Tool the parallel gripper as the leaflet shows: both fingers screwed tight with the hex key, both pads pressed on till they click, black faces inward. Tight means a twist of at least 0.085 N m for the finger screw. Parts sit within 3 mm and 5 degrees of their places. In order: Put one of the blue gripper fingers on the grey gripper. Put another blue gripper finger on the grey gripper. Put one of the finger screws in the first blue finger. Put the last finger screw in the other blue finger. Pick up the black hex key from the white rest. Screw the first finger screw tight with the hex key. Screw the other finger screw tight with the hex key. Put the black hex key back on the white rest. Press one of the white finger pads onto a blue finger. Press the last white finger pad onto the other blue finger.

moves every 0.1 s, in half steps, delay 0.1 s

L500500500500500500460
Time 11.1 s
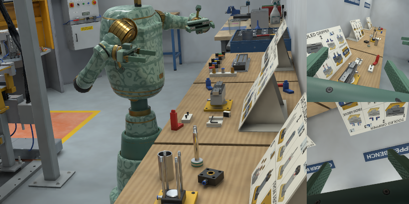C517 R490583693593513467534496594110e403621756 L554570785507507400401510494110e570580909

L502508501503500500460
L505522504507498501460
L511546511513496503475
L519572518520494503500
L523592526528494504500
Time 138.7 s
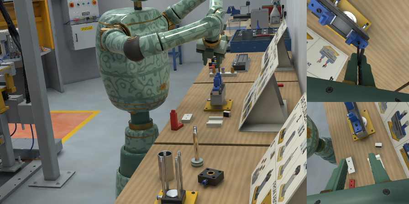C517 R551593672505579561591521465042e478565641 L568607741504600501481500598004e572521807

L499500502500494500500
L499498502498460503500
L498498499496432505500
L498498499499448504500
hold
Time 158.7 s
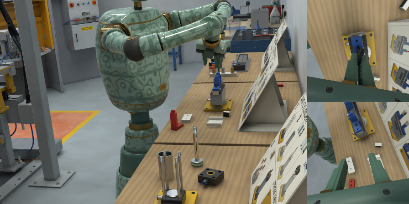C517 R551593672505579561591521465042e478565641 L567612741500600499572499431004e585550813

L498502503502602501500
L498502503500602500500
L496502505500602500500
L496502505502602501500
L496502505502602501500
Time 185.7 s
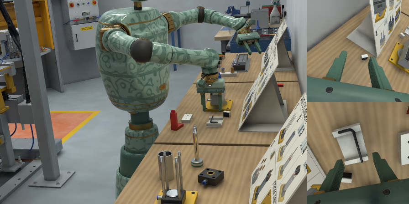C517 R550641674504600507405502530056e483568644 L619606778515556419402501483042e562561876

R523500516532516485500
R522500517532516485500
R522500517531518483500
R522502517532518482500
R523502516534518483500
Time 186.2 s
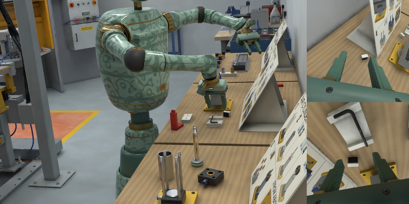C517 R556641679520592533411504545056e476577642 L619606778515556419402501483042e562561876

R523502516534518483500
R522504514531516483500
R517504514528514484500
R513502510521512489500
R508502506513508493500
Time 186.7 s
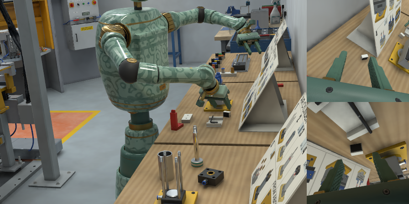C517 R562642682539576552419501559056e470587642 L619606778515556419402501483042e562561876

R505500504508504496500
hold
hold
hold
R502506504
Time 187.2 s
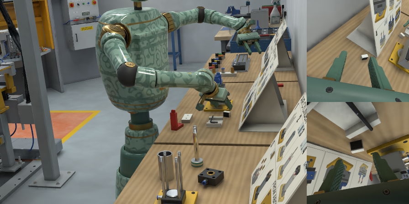C517 R563642683544570556422500562056e469589643 L619606778515556419402501483042e562561876

R505516509
R509528517
R514536521
R514536521498500499500
R512532517
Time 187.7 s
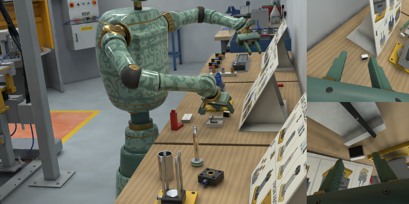C517 R566648687544570556421500562056e472593645 L619606778515556419402501483042e562561876

R507522513
R505512506
R502504504
hold
hold
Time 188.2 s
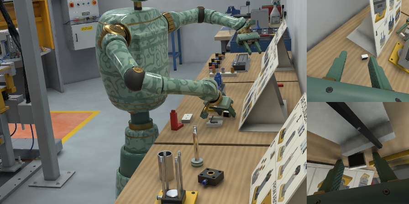C517 R568653689544570556421500562056e475596647 L619606778515556419402501483042e562561876

hold
R501498498500502503460
R501498498499502504460
R500498500500500503460
R500498500500500500490
R500500500500500500490
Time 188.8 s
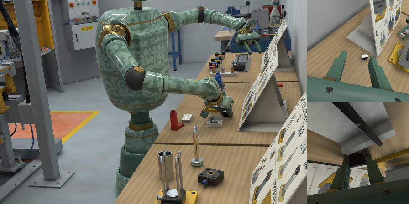C517 R568653689543571555422499562029e475595647 L619606778515556419402501483042e562561876

R500498500500500500490
R500490500
R500478500
R505460504500498500500
R514444511500494500500
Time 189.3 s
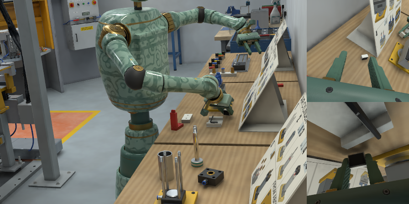C517 R568650689543571555422499562029e475594647 L619606778515556419402501483042e562561876

R530432521500490500500
R541426532500486500500
R546426546500484500500
R543426559500482500500
R529430571501482498500
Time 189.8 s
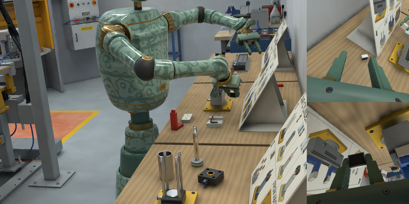C517 R576633696537571559416499554029e485586649 L619606778515556419402501483042e562561876

R515434578500482497500
R497438582500482497500
R481444584500482500500
R467450585500484500500
R455460584503482500500
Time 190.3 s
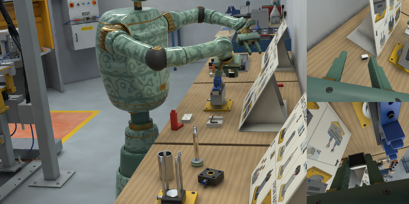C517 R578615719527571565408500538029e497579654 L619606778515556419402501483042e562561876

R449474575503484500500
R451486563500486500500
R463496545500488500500
R476500527
R489502511
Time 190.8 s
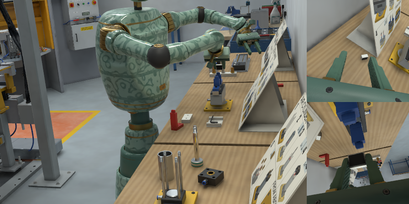C517 R567610735519571568404500527029e499577655 L619606778515556419402501483042e562561876

hold
R498500499500498500500
hold
hold
R499502502
R499504502
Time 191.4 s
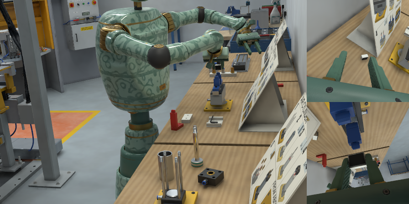C517 R566610736518571568403500525029e499577655 L619606778515556419402501483042e562561876

R497508500
R497512500502500501500
R497516500
R499518502
R500516500
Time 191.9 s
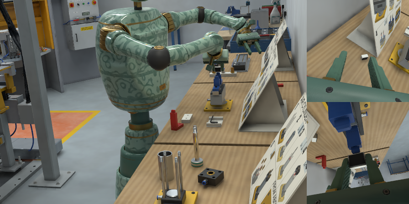C517 R566613736517570569403499525029e498579656 L619606778515556419402501483042e562561876

R500514500
R499510502
R499506502
hold
hold
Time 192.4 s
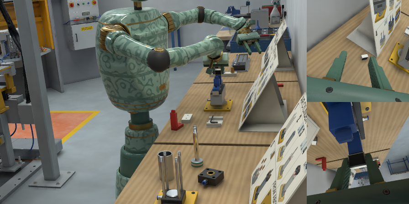C517 R566616736518570569403499525029e498580656 L619606778515556419402501483042e562561876

R500508500
R500510500
R500514500
R499518502
R499518502
hold
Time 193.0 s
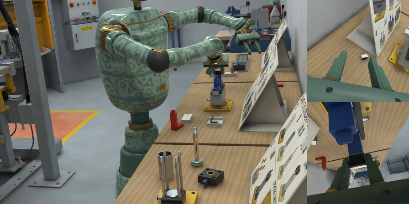C517 R566617736518570569403500525029e498581656 L618606778515556419402501483042e562561876

R500512500
R500506500
R499498502
R499494502
R499492502
hold
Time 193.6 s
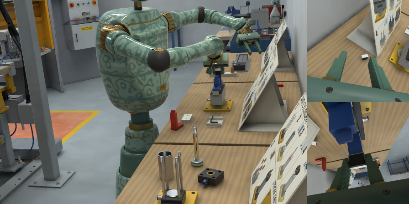C517 R566617736518571568403499525029e498580656 L619606778515556419402501483042e562561876

hold
R500496500500500500526
R500498500
hold
hold
R496494495
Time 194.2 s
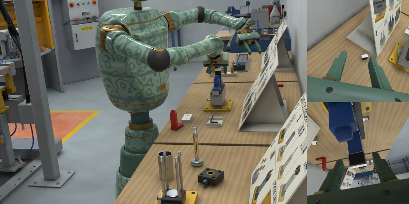C517 R566616736518571568403500525055e498580656 L619606778515556419402501483042e562561876

R494484488
R494466478500502500500
R493456469
R494456455500508500500
R500464444500518500500
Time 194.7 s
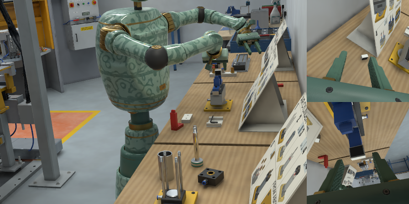C517 R565610732518571568404500526055e496577653 L619606778515556419402501483042e562561876

R503476431501526498500
R505486422501534498500
R505488418502538497500
R501486417502538497500
R497484416504538495500e436488471
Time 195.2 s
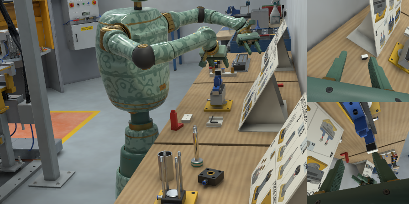C517 R566604713537570562414501550055e483574645 L619606778515556419402501483042e562561876

R494482417505538494500
R488480417505538494500
R485478418505538494500
R481474417506536492500
R477474419506536492500
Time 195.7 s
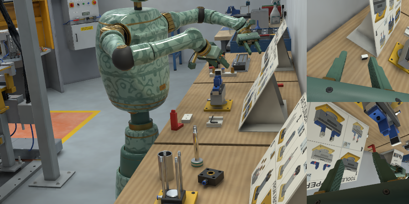C517 R564599693558565549434502575055e464572638 L619606778515556419402501483042e562561876

R472472422506536492500
R471472429507532491500
R478478447506524492500
R485486468504516495500
R494494485
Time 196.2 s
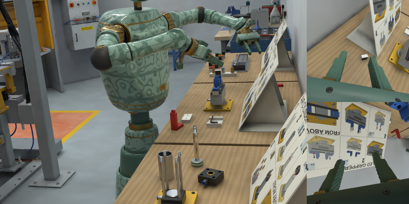C517 R557592671576557531463500593055e446570636 L618606778515556419402501483042e562561876

R498498496
hold
hold
L497498498500502500500
L484496488503508500500
L459494471509522502500
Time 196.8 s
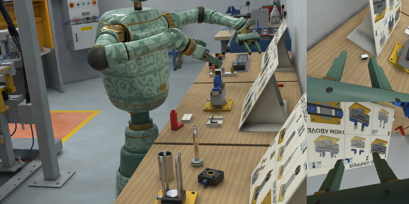C517 R556591669578556529466500594055e444570636 L618606778514556418401501483042e562561876

L433492456513538503500
Re500498500 L409492444519552502500e533496465
L391492445523564500500e538506454
L380494455524570498500e542510446
L381494468524574496500e541514444
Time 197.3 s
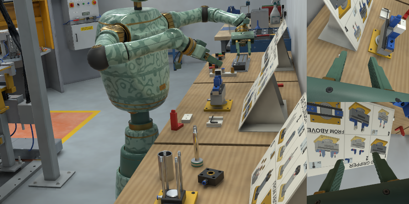C517 R556591669578556529465500594055e444570636 L599604767484567428402500521042e569560869

L392494482522572492500e539520444
L412494495519566489500e532524449
L433494501515556487500e526524454
L454494504510544487500e518522464
L471496505505532491500e513520470
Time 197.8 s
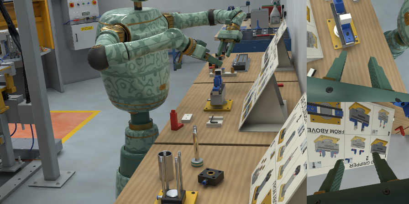C517 R556591669578556529465500594055e444570636 L574603763457581460431499573042e578565855

L486498502504518495500e508512483
hold
hold
hold
L511500499
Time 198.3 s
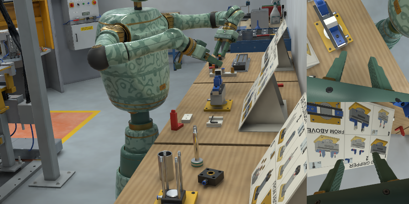C517 R556591669578556529465500594055e444570636 L570602763455584470443500582042e580568851

L529506495
L551518489
L571534484
L582550483498500499500
L583560484
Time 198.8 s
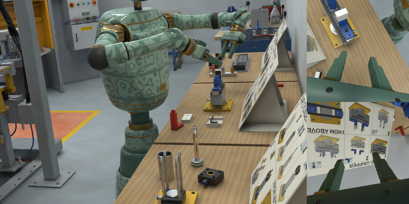C517 R556591669578556529465500594055e444570636 L581606761455584470443499582042e582569846

L582566483
L580572481
L578576482
L572576482501498496500
L563578483
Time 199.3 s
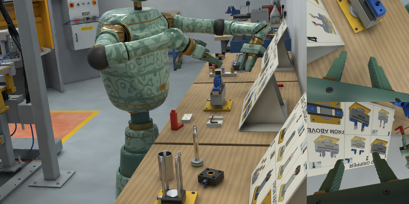C517 R556591669578556528466500594055e444570636 L602624756454583469444499583042e584577832

L553576483
L537558485
L520538490
L508520496
hold
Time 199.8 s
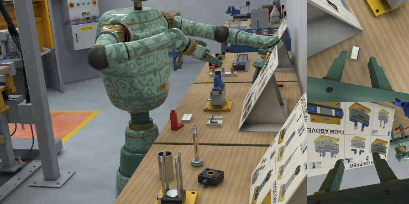C517 R556591669578556529465500594055e444570636 L614641752454583469443499582042e584584815

hold
hold
L498506499
L495516496
L489530491498502499500
